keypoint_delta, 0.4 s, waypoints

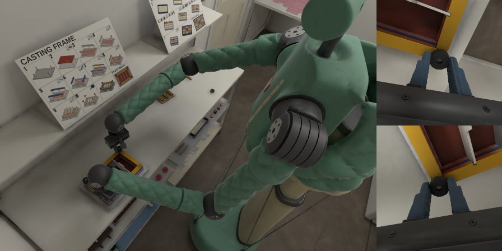R -227 1127 723, 0 100 1, -71 1 -71, 27. L -235 1126 461, 1 100 1, 87 0 -49, 27. Base. Camera 2027, 9 78 62, 99 -12 0

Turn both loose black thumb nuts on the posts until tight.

R500501499508499461490499538 L500500500464500479534499517 B500500500
